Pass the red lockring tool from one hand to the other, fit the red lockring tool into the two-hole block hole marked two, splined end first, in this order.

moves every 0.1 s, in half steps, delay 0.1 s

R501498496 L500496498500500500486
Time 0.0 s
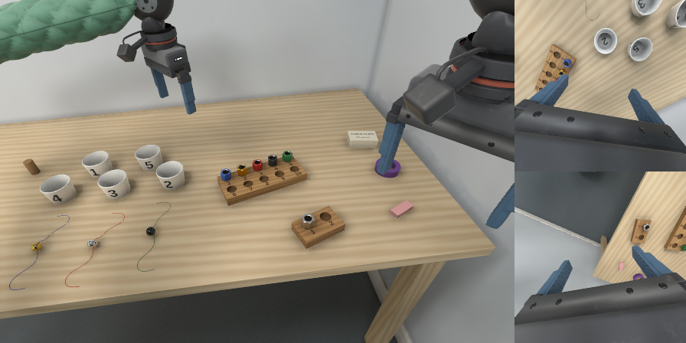C540 R549557307500600500431500572110e597518191 L450574402500600500431500572110e328537372

L505500495500502500500
L514504493500506500477
L530512492500514500500
L550522488500522500486
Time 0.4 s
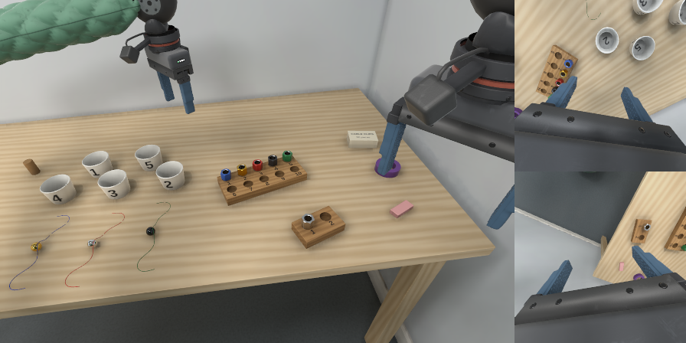C540 R549557307500600500431500572110e597518191 L452575402500600500433500575081e330537373

L567534484502530500500
L578540482502534500485e574476525
L582542481500536500500e581474524
L584542482500538498486
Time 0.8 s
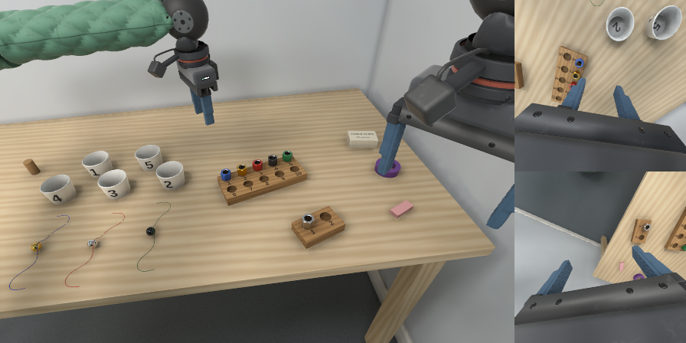C540 R549557307500600500431500572110e597518191 L467583399499600500452499588052e341533377

L584544480500538498500
L584546482500538498500
R498496498 L573556483500532498500e586502521
L552564487500518500500e566508517
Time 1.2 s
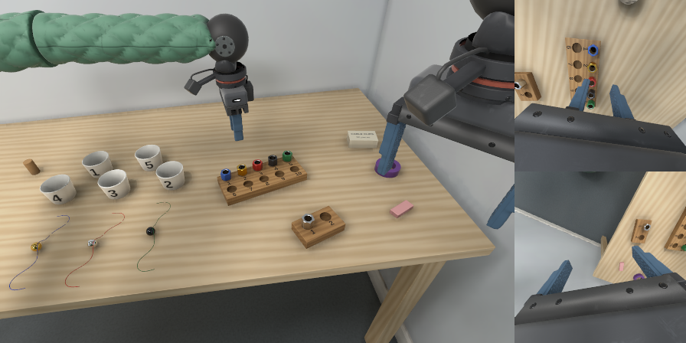C540 R549557307500600500431500572110e597518191 L486594395500600500479500598038e358531382

L533558491500508498500e550514513
L518544494500504498500
L505524495
L501510496
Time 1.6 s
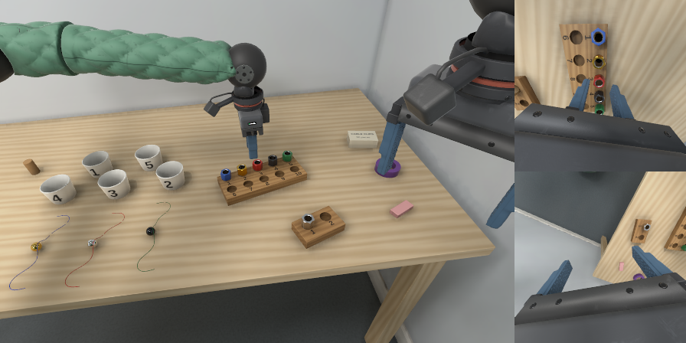C540 R549557307500600500431500572110e596518191 L492606394500600500485500599038e367532384

L500502498
hold
hold
hold
hold
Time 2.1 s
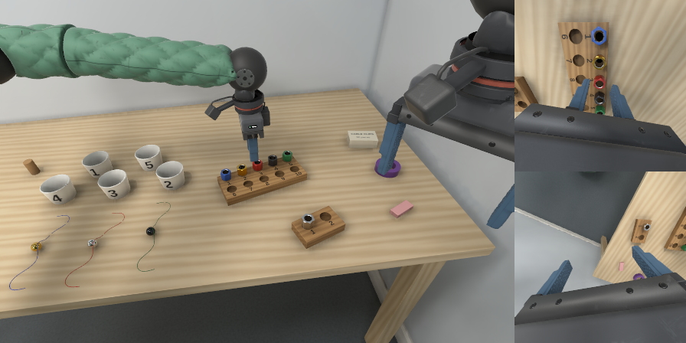C540 R549557307500600500431500572110e597518191 L492607394500600500485500599038e367533384

hold
hold
L499494496
hold
L499494496
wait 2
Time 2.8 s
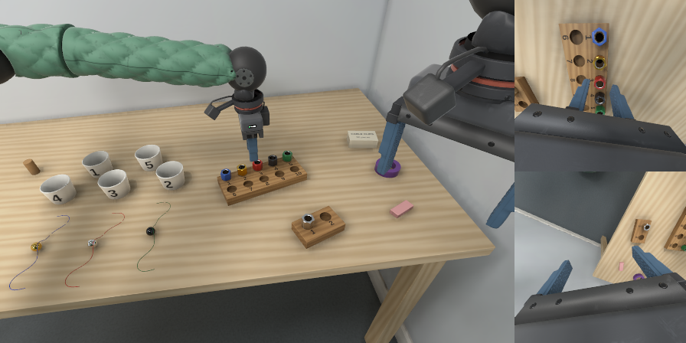C540 R549557307500600500431500572110e597518191 L492607394500600500485500599038e367533384

L498506498
L497518497500498500500
L496532499502496500500
L496542499502496500500
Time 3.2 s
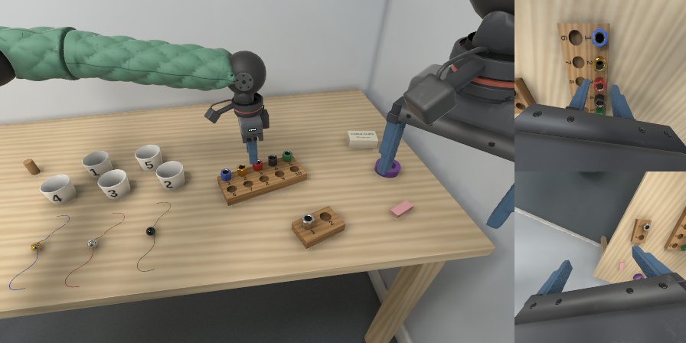C540 R549557307500600500431500572110e597518191 L492611394500600500484500599038e367535385

L498538498e519514506
L500528498e520506504
L501514496500500500500e518506504
L499506496
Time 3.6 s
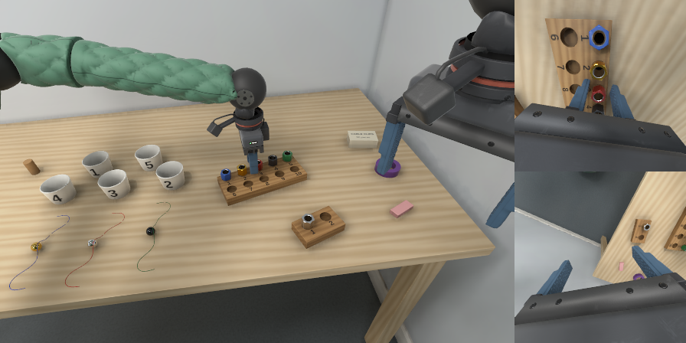C540 R549557307500600500431500572110e596518191 L492618394500600500483500599038e368536385

L498500498
hold
L500496498500500500462
hold
hold
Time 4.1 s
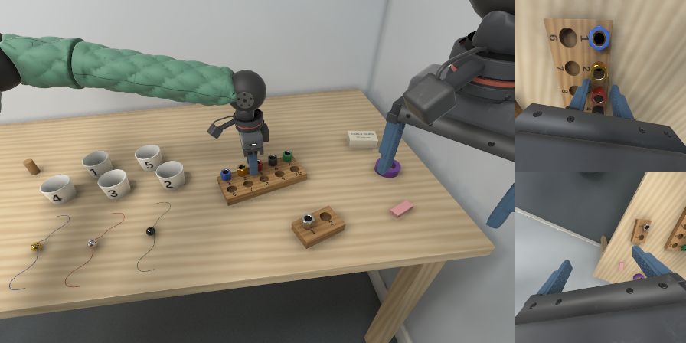C540 R549557307500600500431500572110e596518191 L492619394500600500483500598035e368537385

hold
hold
hold
R500502502500502502490 L500486498
R498508510497504505479 L500472498
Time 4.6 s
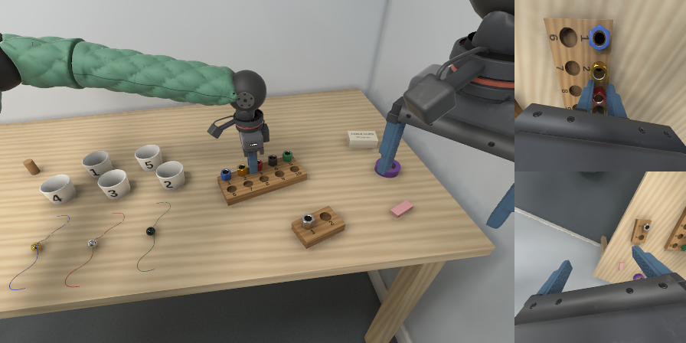C540 R549557307500600500431500572110e596518191 L492619394500600500483500599023e368537385

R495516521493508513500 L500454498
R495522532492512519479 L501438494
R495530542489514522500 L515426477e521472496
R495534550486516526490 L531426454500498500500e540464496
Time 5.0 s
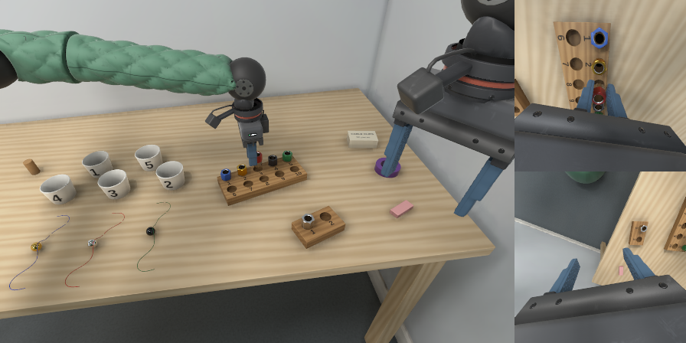C540 R548561312491599495436498576079e597522197 L492610394500600500483500598023e367535384

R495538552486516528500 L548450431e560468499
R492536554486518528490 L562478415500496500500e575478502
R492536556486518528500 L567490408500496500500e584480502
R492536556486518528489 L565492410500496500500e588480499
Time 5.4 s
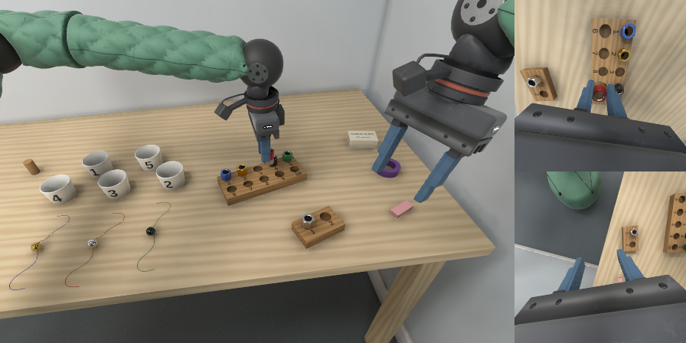C540 R547569324470594487447495584059e596530210 L502600380500600500481500598023e376527384

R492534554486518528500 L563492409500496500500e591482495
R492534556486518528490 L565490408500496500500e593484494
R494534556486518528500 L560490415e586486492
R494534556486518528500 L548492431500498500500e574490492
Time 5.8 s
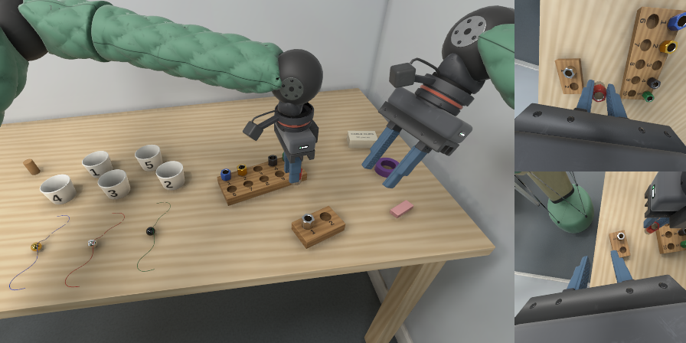C540 R545577337449584482459495591038e593540222 L516599361499600501478499597023e394521382

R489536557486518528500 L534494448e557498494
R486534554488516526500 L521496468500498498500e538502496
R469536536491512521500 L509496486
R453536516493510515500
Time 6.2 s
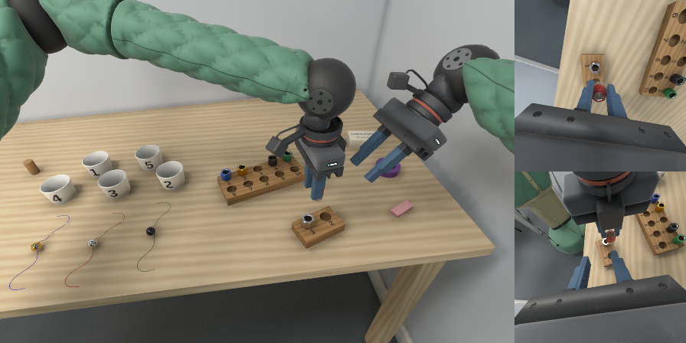C540 R544585350431570481472498596038e589552233 L524599350500600501476499597023e404518380

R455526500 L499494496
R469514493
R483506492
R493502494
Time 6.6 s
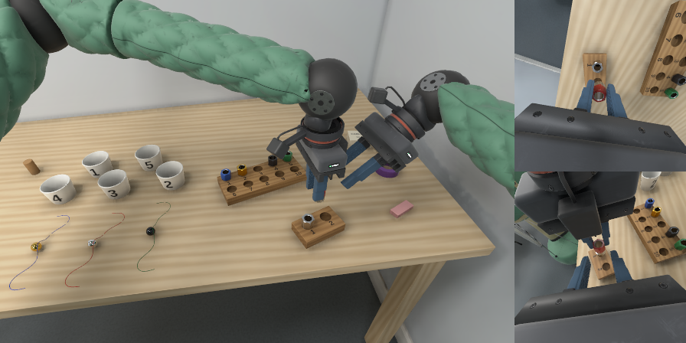C540 R535592352426564482476500597038e589558235 L524598349500600501476499597023e404518380

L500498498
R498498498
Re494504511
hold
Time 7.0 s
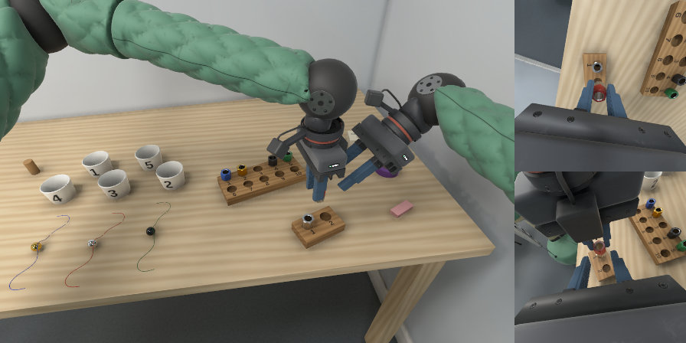C540 R534593352426564482476500597038e589558235 L524599349500600501476499597023e404518380

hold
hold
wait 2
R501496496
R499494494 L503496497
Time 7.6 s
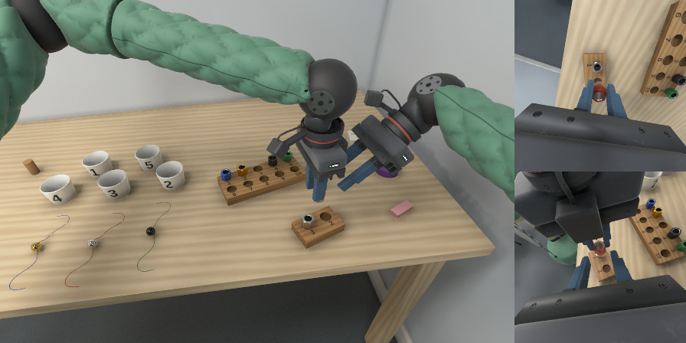C540 R534593352426564482476500597038e589558235 L524599349500600501476499597023e404518380

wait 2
R500496498
hold
R497500497
R491508496
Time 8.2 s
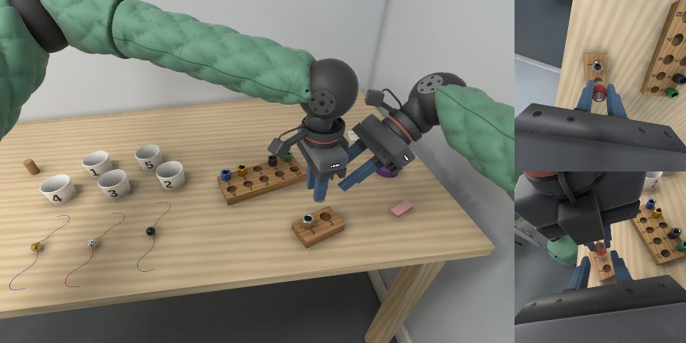C540 R534592351426564482476500597038e589558235 L525599349500600501476499597023e405518380

R485516493
R479522491
R479522493502502500500
R485514495
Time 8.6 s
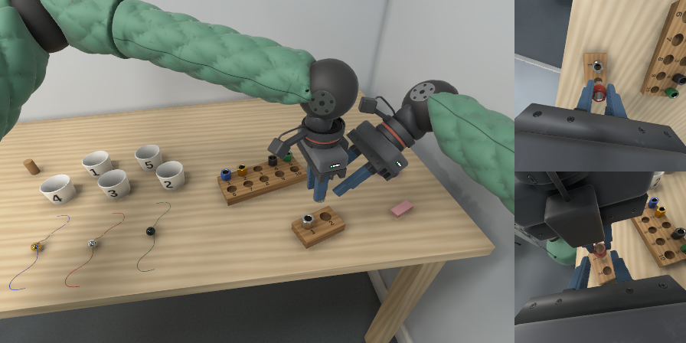C540 R531596351426564482476500597038e590559235 L525599349500600501476499597023e405518380

R491504496
hold
hold
R501496496500500500462
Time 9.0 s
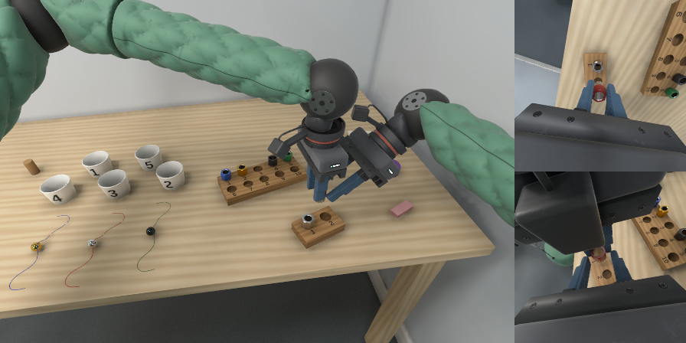C540 R529598350425564483477499597038e590561234 L525599349500600501476499597023e405518380

hold
hold
hold
hold
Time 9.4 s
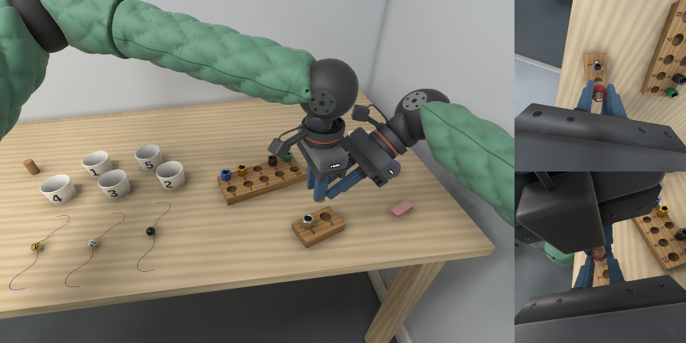C540 R529598350425564483477499597023e590561234 L525599349500600501476499597023e405518380

hold
L498498498500500500523
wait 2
L500496498
hold
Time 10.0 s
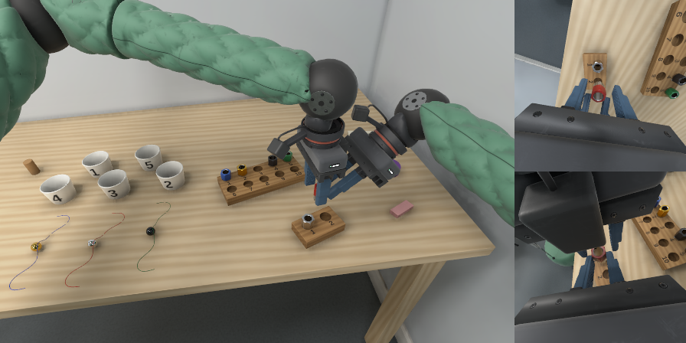C540 R529598350426564483477499597023e590561234 L525599349500600501476499597046e404518380

hold
L497496497500500500521
L489494494
R500500498500500502500 L475490492500500500522
R504504499499500506500 L458486495
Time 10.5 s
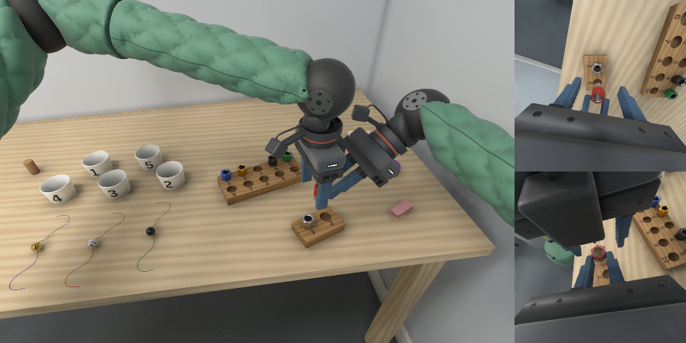C540 R529598350425564483477499597023e590561234 L522598349500600500476500597088e402518381

R512510501498500510500e493530515 L444484504500500500522
R520520504497498516500e489540520 L433484518
R523530505496500520500e487552522 L430484528e434514504
R521542505496500520500e487562520 L436486529e440514503
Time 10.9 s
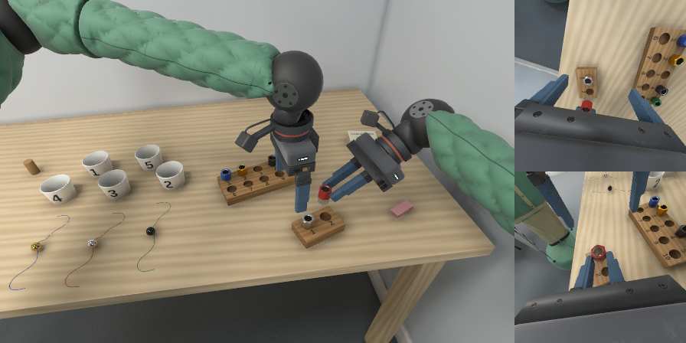C540 R533603352419555481477499597023e589568235 L508595352500600500476500597110e387520382

R518538502497500514500 L453486520e458510503
R509534498 L469492512
R503520497 L482494506
R500510498
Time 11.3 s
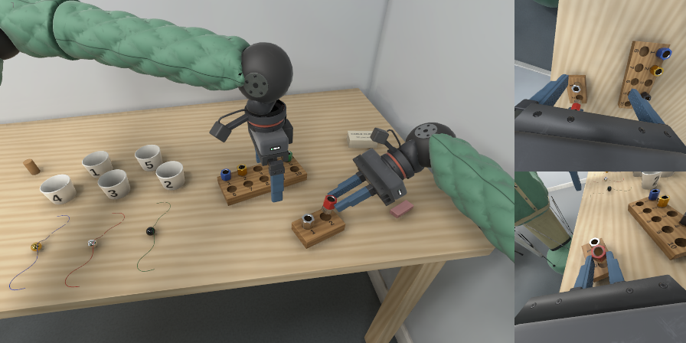C540 R535610352416550480477499597023e589574236 L501594356500600500476500597110e379521382

R498504498 L498496498
hold
hold
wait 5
R500502498
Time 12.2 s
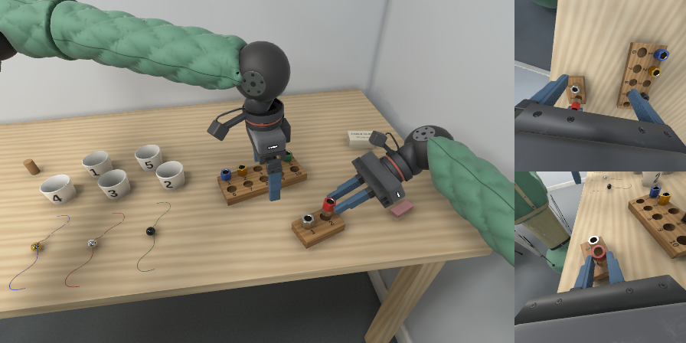C540 R535612352416550480477499597023e589575236 L501594356500600500476500597110e378521382

R500506498
R500508498
R501506496
R499506496
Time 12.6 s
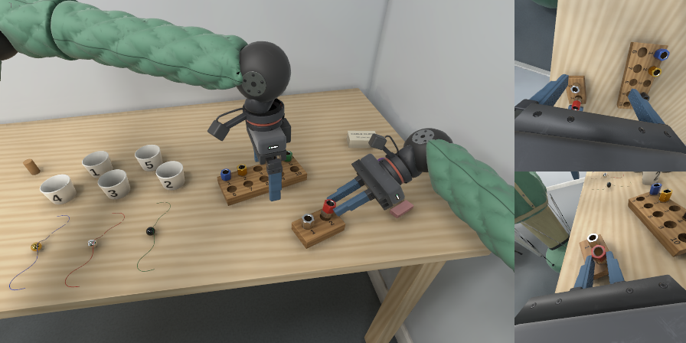C540 R535614352416550480477500597023e588576236 L501594356500600500476500597110e378521382

R498504498
R500504498
R500504498
R498504498501500494500
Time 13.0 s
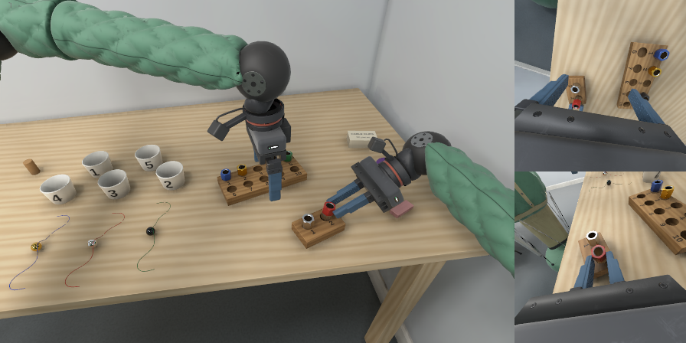C540 R535616352416550480477500597023e588577236 L501594356500600500476500597110e378521382

R497502497505500489500
R497502497506500483500
R497502495504500480500e496476509
R497502495503500484500
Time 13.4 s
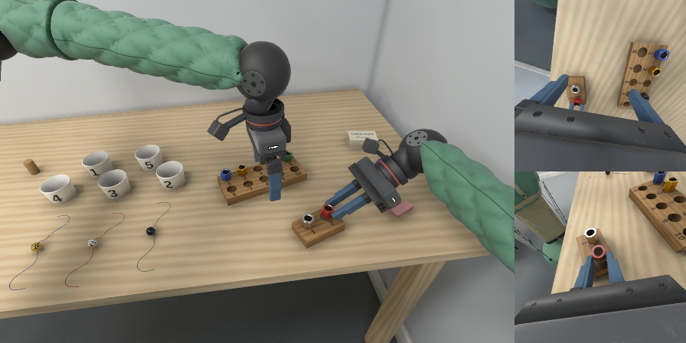C540 R535617352421559481477499597023e589575236 L501594356500600500476500597110e378521382

R498502498502500490500
R498500498501500494500
hold
hold
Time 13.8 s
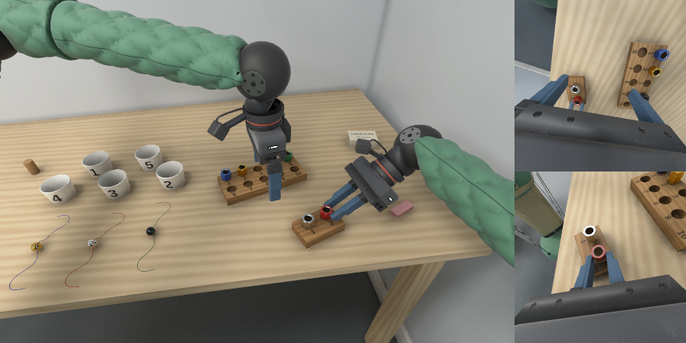C540 R534618352425564482477500597023e589571236 L501594356500600500476500597110e378521382

R500498498500500500515
hold
hold
hold
R501496496
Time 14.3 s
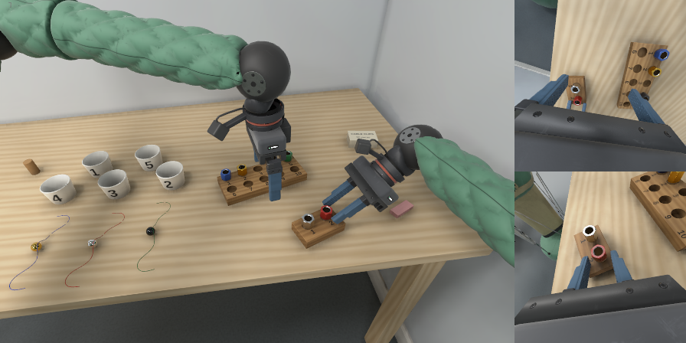C540 R534618352425564482477500597038e589571236 L501594356500600500476500597110e378521382

R507488497
R514480501
R524464503
R534446505502500500540
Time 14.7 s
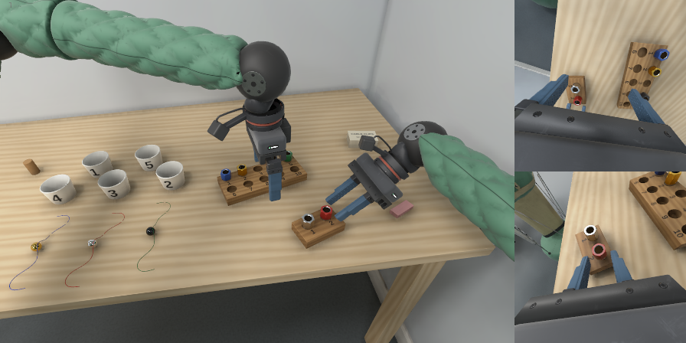C540 R536615352425564482477500597038e589570236 L501594356500600500476500597110e378521382

R541426507502500500540e490470518 Le512506503
R541416507500500500540e487464524
R536420506500500500540e485468521
R530434504500500500530 Le512506503
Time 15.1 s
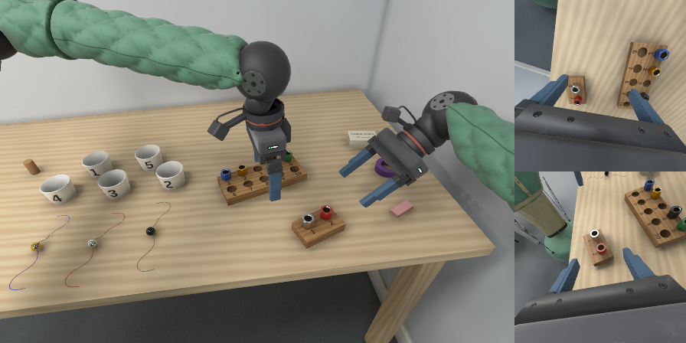C540 R545600355425564483477499597090e589563237 L501594356500600500476500597110e378521382

R520454502
R512468501
R505488497
hold
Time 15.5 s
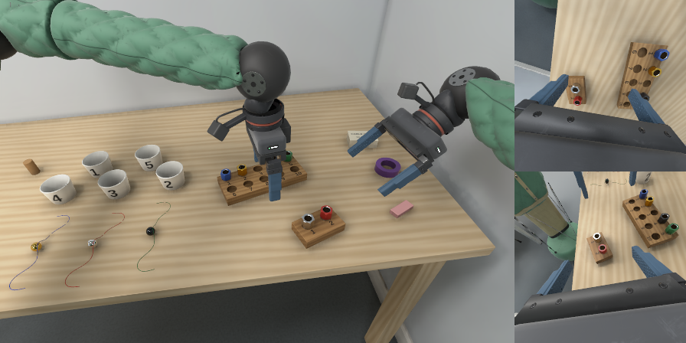C540 R549591355425564483477499597109e588557238 L501594356500600500476500597110e378521382

hold
hold
hold
hold
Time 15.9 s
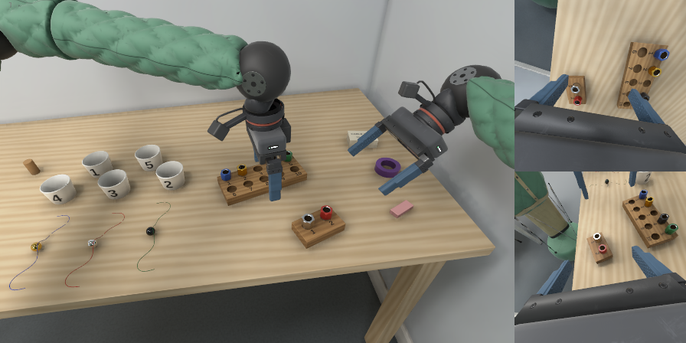C540 R549591355425564482477499597109e588556238 L501594356500600500476500597110e378521382

hold
hold
hold
hold
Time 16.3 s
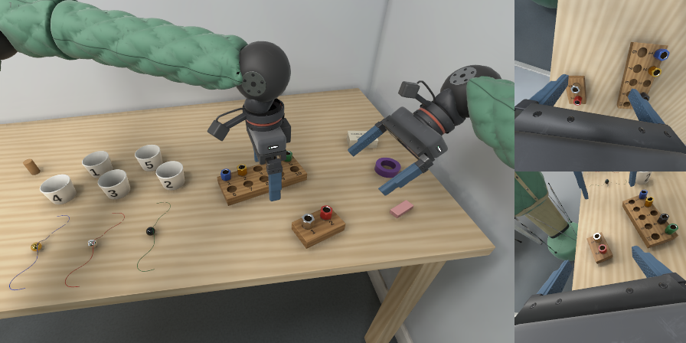C540 R549591355425564482477499597109e588556238 L501594356500600500476500597110e378521382

done
